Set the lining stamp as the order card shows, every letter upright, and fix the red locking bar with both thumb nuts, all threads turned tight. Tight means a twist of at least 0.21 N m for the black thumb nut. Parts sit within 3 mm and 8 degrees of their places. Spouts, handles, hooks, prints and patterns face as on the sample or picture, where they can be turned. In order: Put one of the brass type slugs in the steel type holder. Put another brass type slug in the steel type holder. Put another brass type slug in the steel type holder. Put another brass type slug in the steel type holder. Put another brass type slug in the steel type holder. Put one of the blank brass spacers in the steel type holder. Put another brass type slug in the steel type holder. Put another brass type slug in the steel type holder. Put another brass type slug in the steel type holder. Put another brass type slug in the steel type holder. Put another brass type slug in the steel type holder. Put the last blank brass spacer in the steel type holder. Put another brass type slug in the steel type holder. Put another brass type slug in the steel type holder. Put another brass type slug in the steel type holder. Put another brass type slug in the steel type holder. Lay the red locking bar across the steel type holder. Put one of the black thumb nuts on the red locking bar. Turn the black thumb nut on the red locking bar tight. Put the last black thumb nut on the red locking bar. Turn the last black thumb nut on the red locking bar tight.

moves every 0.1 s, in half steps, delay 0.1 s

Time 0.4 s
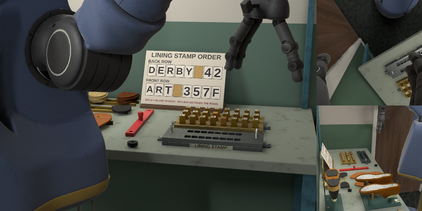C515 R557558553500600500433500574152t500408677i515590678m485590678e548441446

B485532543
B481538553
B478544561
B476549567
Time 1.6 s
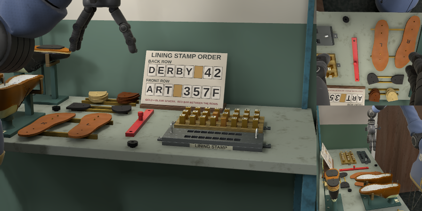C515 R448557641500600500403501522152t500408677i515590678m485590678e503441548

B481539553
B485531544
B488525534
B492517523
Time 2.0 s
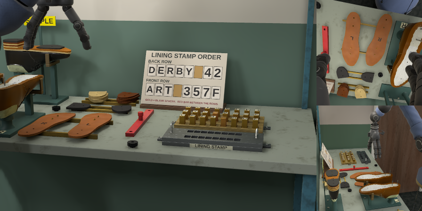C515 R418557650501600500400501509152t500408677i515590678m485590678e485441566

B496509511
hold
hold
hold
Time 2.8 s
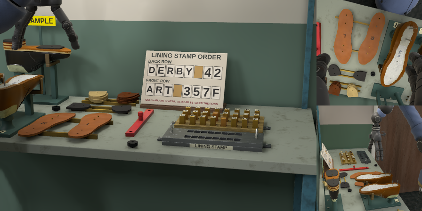C515 R415557651500600500400500509152t500411677i515588679m485588679e483442567

R572498491500524500500t500511500i500489500m500489500
R586500491500528498500t500509499i500490499m500490499
R590502490500532498500t500507500i500489500m500489500
R590502490500532498500t500506500i500489500m500489500e518516447
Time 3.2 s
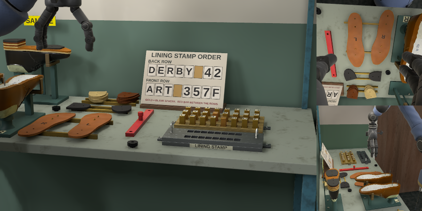C515 R433558649499600500404499530126t500424677i515572678m485572678e492450557

R592502490500532498500t500506500i500488500m500488500e504502446
R590500491501532496500t500507500i500489500m500489500e493490447
R592504490501532496500t500507500i500489500m500489500e497498456
R594506490499532496500t500508500i500489500m500489500e508510463
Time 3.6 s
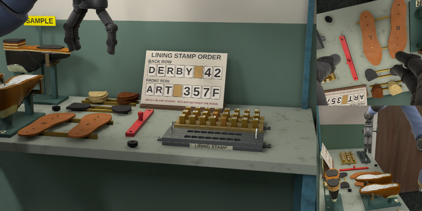C515 R454559647499600500414499552105t500432677i515559678m485559678e492450545

R594510490498532498500t500508500i500488500m500488500e495496466
R594510490500532498500t500509500i500488500m500488500e492492470
R592506490501532496500t500509500i500488500m500488500
R592510490501532496500t500509500i500488500m500488500
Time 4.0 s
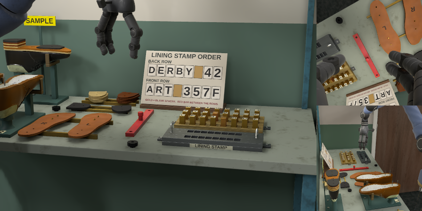C515 R475562645499600500429499571081t500442677i515545678m485545678e492451538

R594514490501532496500t500509500i500488500m500488500
R594516490501532496500t500510500i500488500m500488500e498500491
R592514490499532496500t500511500i500487500m500487500e484480498
R590512490499532496500t500512500i500487500m500487500e498496502
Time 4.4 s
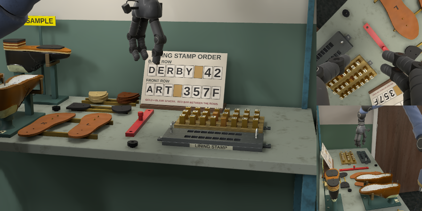C515 R496566643499600500449500586055t500454677i515531678m485531678e493452535

R592516492500532498500t500512500i500494500m500494500e514518501
R594520490500532498500t500513500i500495500m500495500e520526502
R594522490501532496500t500513500e521526505
R594520490501532496500t500502499e521526509
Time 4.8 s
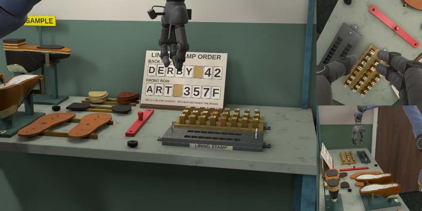C515 R516571641499600500471500596032t500469677i515523678m485523678e496456535

R592520490501532496500t500508498i500493498m500493498e522528511
R592524490500532498500t500505500i500499500m500499500e523532515
R594526490500532498500t500508498i500495498m500495498
R592526492501532496500t500515495i500491496m500491496
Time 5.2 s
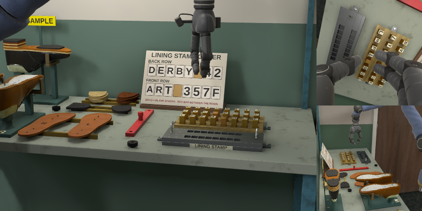C515 R537577639499600500495500600022t500476676i515520678m485520678e501463537

R586524491501530496500t500501500i500503500m500503500
R578522491500528498500t500497502i500505502m500505502
R559516493500520498500
R536508496499512496500
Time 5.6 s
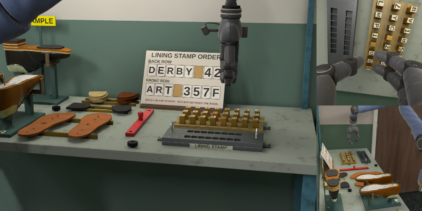C515 R554583637499600500515500599022t500477676i515521678m485521678e505469541

R515502497499506496500
hold
hold
R498496498
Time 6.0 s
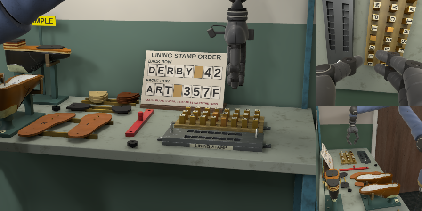C515 R556584637501600500518500598023t500476676i515522678m485522678e506470541

hold
hold
R496494499
R494492499
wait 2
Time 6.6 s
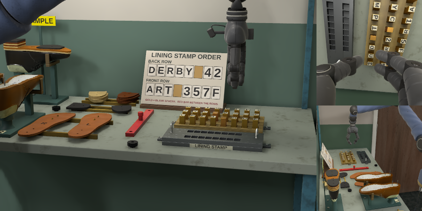C515 R556583637501600500518500598023t500476676i515522678m485522678e505469541

hold
R498524502
R499552504e520534513
R501576504e525546516
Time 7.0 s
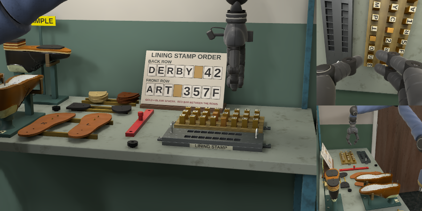C515 R556589638500600500518500598023t500476676i515522678m485522678e507472542

R501584506e529554517
R499568504e526550514
R497540503502498500500e516534510
R496514501
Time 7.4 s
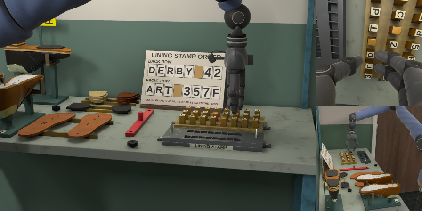C515 R557605639500600500517500599023t500476676i515522678m485522678e511480544

hold
hold
hold
R498504498
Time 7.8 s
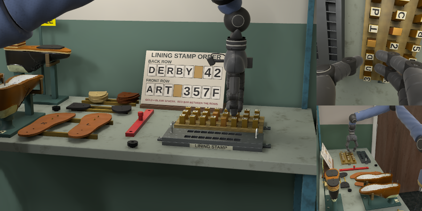C515 R556605639500600500517500599023t500476676i515522678m485522678e512481544

R498510498
R498518498
R498522500
R498520500
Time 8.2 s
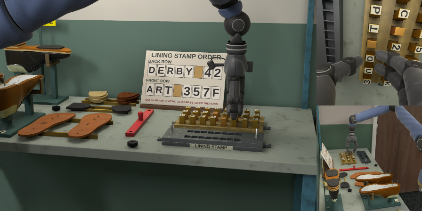C515 R557610639500600500517500599023t500476676i515522678m485522678e513484545

R498514498
hold
R497498497
hold
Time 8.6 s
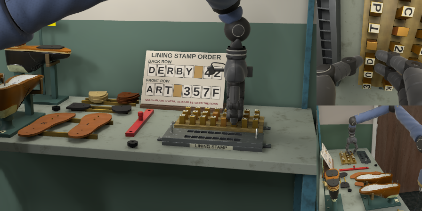C515 R557612639500600500517500599023t500476676i515522678m485522678e513485545

hold
R498498500500494500500t500504500i500495500m500495500
R498500500500488500500t500505500
R498500498500486500500i500494500m500494500
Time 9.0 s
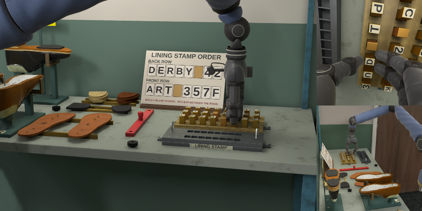C515 R557612639500600500512500599018t500479677i515519678m485519678e513485545

R497500497500486500500t500505500i500494500m500494500
Rt500501500i500499500m500499500
Rt500503499i500498499m500497499
Rt500506497i500496497m500495497
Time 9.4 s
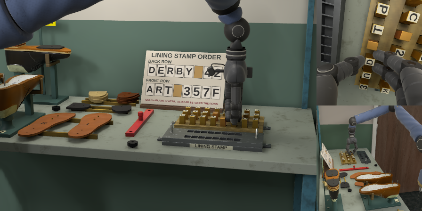C515 R556612639500600500506500600014t500481677i515517679m485517679e513484545

R498496498
R498490498t500507498i500495499m500494498
R498480500m500493498
R496464499t500504499i500499500m500494498
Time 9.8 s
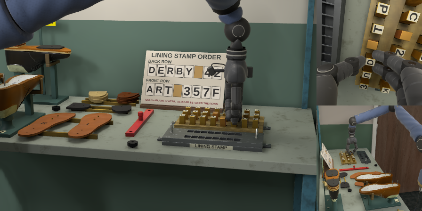C515 R557611639500600500506500600011t500482676i515514678m485518678e513483545

R495454497500494498500
R487452493500472498500
R478458487500446500500t500505498i500499500m500493498e479456501
R469472483500422500500i500498500e475452501
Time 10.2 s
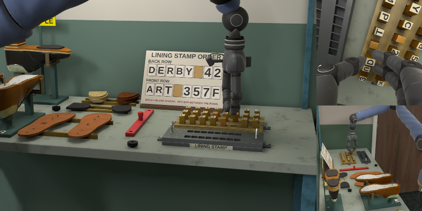C515 R554602638501600500485500599011t500482676i515514677m485518678e509475544

R461488481500404500500t500506498m500492498e474454498
R460496479502396498500i500498499m500492497e474456498
R460496477502394498500
R460496477500394498500
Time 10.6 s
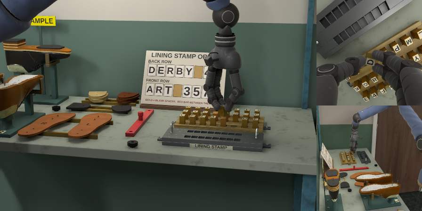C515 R546602634501600502420500560011t500482676i515514678m485517678e502463542

R460496479500396498500
R460496479500396498500
R460496479500396498500e467458509
R460494479501394496500e464458513
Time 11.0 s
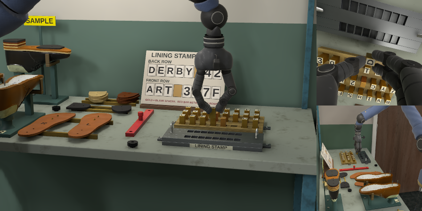C515 R537602630501600502401501484011t500482676i515514677m485517678e494453543

R460494479501394496500e467460511
R460494479500396498500e469464511
R460496477500398498500e470466514
R462498477501402496500e470470514
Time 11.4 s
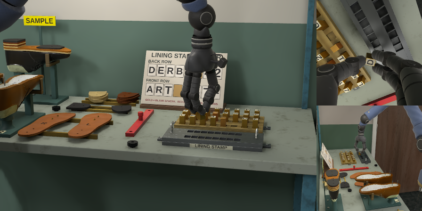C515 R529602625501600503443503418011t500482676i515514677m485517678e485443546

R465496482501412496500e477478509
R474498486500432498500e504504484
R484504490500456498500e533532460
R489516493500478500500e546548461
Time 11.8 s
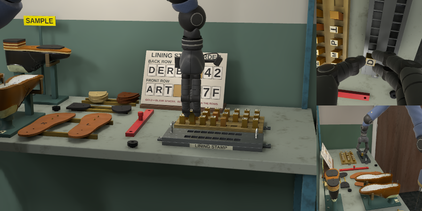C515 R523602622502600505492505400011t500482676i515514677m485517678e484442542

R492524498
R496522501500500500500
R496514501
R497508497i500499500
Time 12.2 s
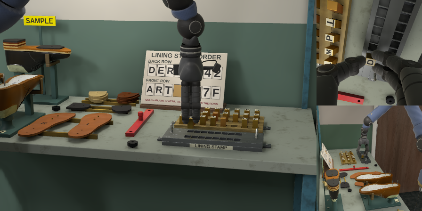C515 R522608623501600505495505400011t500482676i515514677m485517678e489447540

R499502496
R498498498
hold
hold
hold
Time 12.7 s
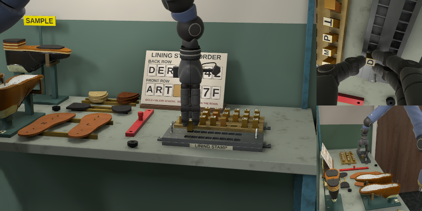C515 R522609622501600505495505400011t500482676i515514678m485517678e489447541

R501498496
R501500496500498500500
R498502498
R496504499
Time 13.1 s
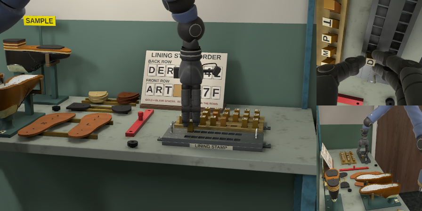C515 R522609622501600505496505400011t500482676i515514678m485517678e490448541

R497506497
R498506498
R498506498
R498506500
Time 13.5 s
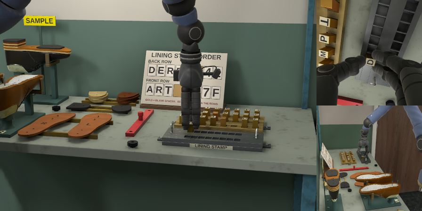C515 R522612622501600505496505400011t500482676i515514678m485517678e491449541

R498504500
hold
hold
Rt500505498i500499500m500494498
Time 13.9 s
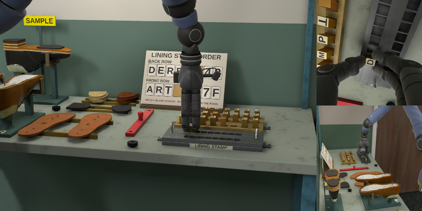C515 R522612622501600505496505400011t500482676i515514678m485517678e491450542

R498496498500498500500t500502499i500499500m500498499
Rt500499500i500501500m500501500
Rt500498500i500502500m500502500
R498490500496502501500t500497500i500504500m500503500
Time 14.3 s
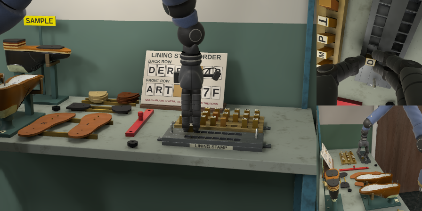C515 R522612622501600504497505400014t500481677i515515678m485519679e491450542

R498480500491502502500t500496500i500505500m500504500
R496468499494500501500t500496500i500506500
R498462502496504499500
R514468509500528500500t500499500
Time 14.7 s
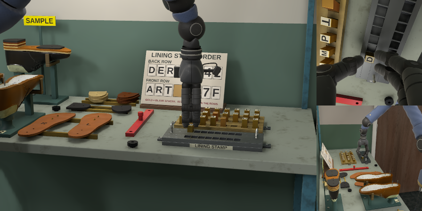C515 R522607622500600500495500400023t500476677i515520678m485522679e488446544

R532480522500556500500i500502500
R548490533500580500500
R556496541500596500500
R558498542500604500500
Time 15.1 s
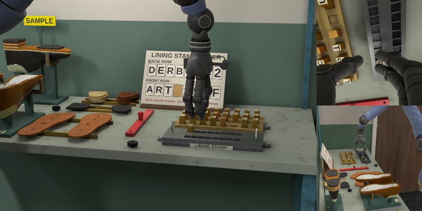C515 R532605629500600500442500419024t500476677i515522678m485523679e495454545

R560496542500608500500e547562521
R560496544500608498500e543562526
R560496544500610498500e543566528
R560498544500610498500
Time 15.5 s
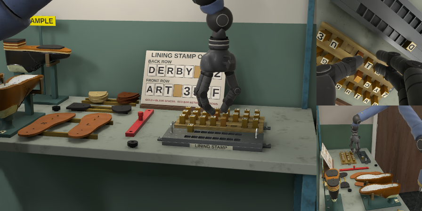C515 R547604639499600500401499489024t500476677i515522678m485523679e504466549

R560496544500608498500
R562496545500610498500
R560496544500608498500
R558498542500604498500
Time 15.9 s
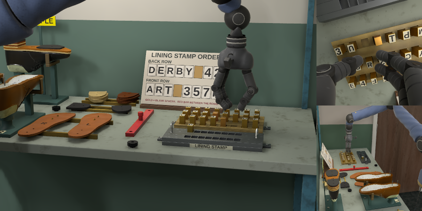C515 R561604649500600500425500566024t500476677i515522678m485523679e511481556

R557496539500602498500
R553496538500596498500e510544564
R549496538500590498500e501530568
R541498530500576498500e493514566
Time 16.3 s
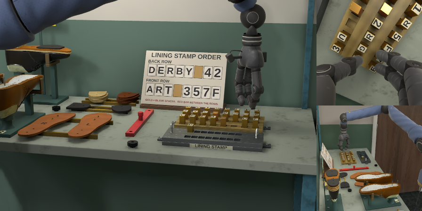C515 R574605658500600499490501599024t500476677i515522678m485523679e514489569

R528502521502554498500e494510554
R514510511502530498500
R504522501502512498500
R500526498
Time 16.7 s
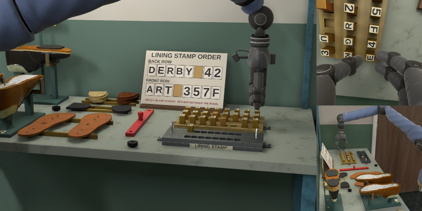C515 R578608661500600500517500598024t500476677i515522678m485523679e513491574

R498522498
R496514499
hold
R497496497
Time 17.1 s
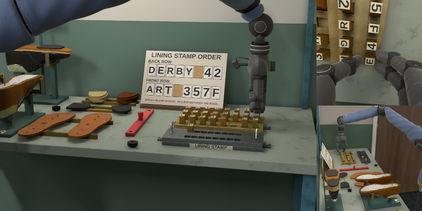C515 R578612661500600500517500599024t500476677i515522678m485523679e514493574

hold
hold
hold
R498498498500494500500t500505500i500496500m500494499
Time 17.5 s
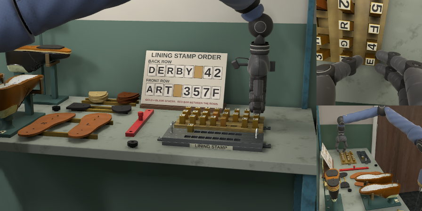C515 R578612661500600500517500599024t500476677i515522678m485523679e514493574

R498498498500488500500
R496498499500486500500t500505500i500496500m500494499
R497498497500486500500t500505500i500495500m500495500
Rt500500499m500501500
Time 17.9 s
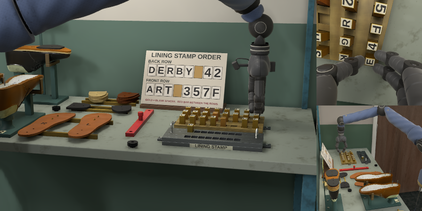C515 R578612661500600500507500600015t500481677i515519678m485518678e514492575

Rt500501500i500499500m500499500
Rt500504498i500499499m500497498
Rt500508498i500497499m500494498
hold
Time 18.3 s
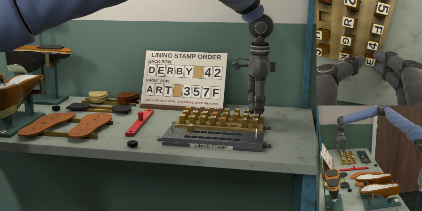C515 R578613661500600500507500600013t500482676i515517678m485518678e514492575

R496496499500498498500t500506498i500497499
R496490499t500503499i500498499m500495499
R497480497500500500500i500499499
R498466498
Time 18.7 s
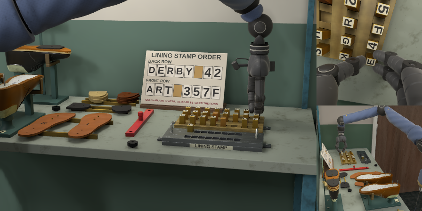C515 R578611661500600500506500600012t500483676i515516677m485518678e513492574

R495454497500496500500
R483450486500474500500
R469456475500446500500t500504499i500499500m500494498
R457474464500426498500t500505498i500498500m500493498
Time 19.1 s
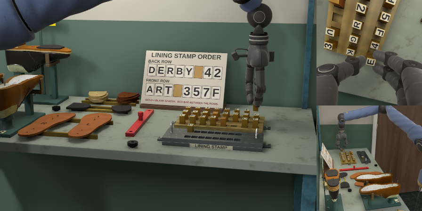C515 R575602659500600500485500599012t500482677i515516677m485518678e512485570

R450490458500414498500
R447496453500406500500t500506497i500497499m500492497e486460460
R443496452500398500500t500506498e479450465
R441494452500396498500
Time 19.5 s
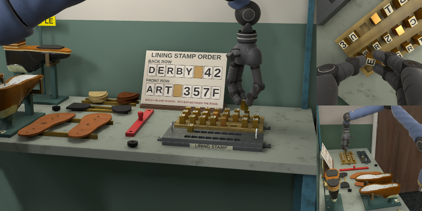C515 R563602650501600502424500565011t500483676i515515677m485518678e508474558

R440494450500394498500
R442496450500394498500
R441496452500396498500
R441496452498396498500e462444487
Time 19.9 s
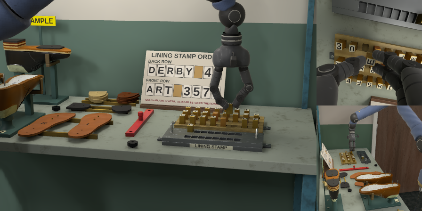C515 R550602639501600503401502490011t500483676i515515677m485518678e500461550

R442494450498394498500e459444493
R442494450500394498500e459448491
R441496452501396496500i500499500m500492497
R445496453501400496500
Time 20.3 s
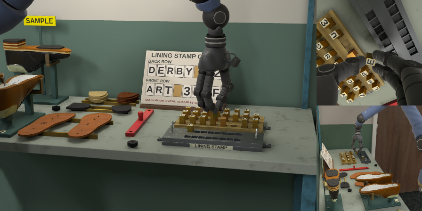C515 R538602629502600504439504421011t500483676i515515677m485518678e489447547

R448496456500408498500
R460498467500426498500e487488483
R472502477500450498500e517520463
R483514486500472500500e538542457
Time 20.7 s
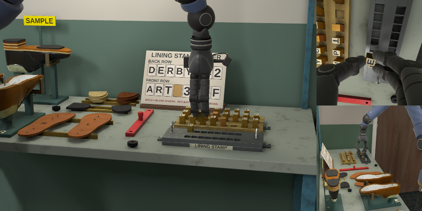C515 R529602621502600505491505401011t500483676i515515677m485518678e485443541

R491524494e540544478
R494524499e529532500
R496516501e518520510
R496508499e512514509
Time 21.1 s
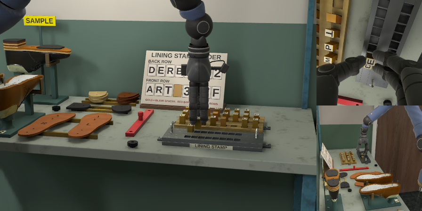C515 R528608621501600505495505400011t500483676i515515677m485518678e490449538

R498504498e511512507
Re509510504
hold
hold
